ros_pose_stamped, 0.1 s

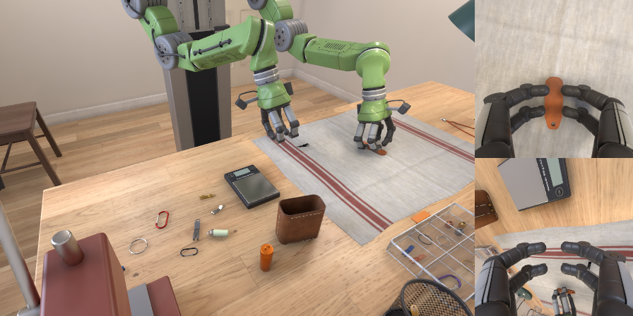R 535 -10 88, 36 14 -92, -92 25 -31, 20, tips 18 -18 130, 18 18 131, -18 18 131, -18 -18 131. L 605 285 8, 33 6 -94, 16 -99 0, 14, tips 18 16 128, 18 -14 127, -18 -20 130, -18 20 130. Camera 991 -382 454, -71 37 -59, 47 88 -1
right_pose: {position: {x: 0.5346, y: -0.0104, z: 0.0881}, orientation: {x: -0.609, y: 0.768, z: -0.056, w: 0.188}}
right_gripper: {position: 0.0196}
right_thumb: {thumb_x: 0.0184, thumb_y: -0.0178, thumb_z: 0.1304}
right_index: {index_x: 0.0184, index_y: 0.0178, index_z: 0.1307}
right_middle: {middle_x: -0.0184, middle_y: 0.0178, middle_z: 0.1307}
right_ring: {ring_x: -0.0184, ring_y: -0.0178, ring_z: 0.1307}
left_pose: {position: {x: 0.6054, y: 0.2850, z: 0.0075}, orientation: {x: -0.982, y: -0.080, z: -0.171, w: 0.014}}
left_gripper: {position: 0.0142}
left_thumb: {thumb_x: 0.0184, thumb_y: 0.0165, thumb_z: 0.1282}
left_index: {index_x: 0.0184, index_y: -0.0138, index_z: 0.1275}
left_middle: {middle_x: -0.0184, middle_y: -0.0199, middle_z: 0.1297}
left_ring: {ring_x: -0.0184, ring_y: 0.0201, ring_z: 0.1297}

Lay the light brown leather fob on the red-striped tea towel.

right_gripper: {position: 0.0297}
right_thumb: {thumb_x: 0.0184, thumb_y: -0.0238, thumb_z: 0.1304}
right_index: {index_x: 0.0184, index_y: 0.0238, index_z: 0.1307}
right_middle: {middle_x: -0.0184, middle_y: 0.0238, middle_z: 0.1307}
right_ring: {ring_x: -0.0184, ring_y: -0.0238, ring_z: 0.1307}
left_gripper: {position: 0.0177}
left_thumb: {thumb_x: 0.0184, thumb_y: 0.0190, thumb_z: 0.1287}
left_index: {index_x: 0.0184, index_y: -0.0168, index_z: 0.1280}
left_middle: {middle_x: -0.0184, middle_y: -0.0164, middle_z: 0.1277}
left_ring: {ring_x: -0.0184, ring_y: 0.0166, ring_z: 0.1277}
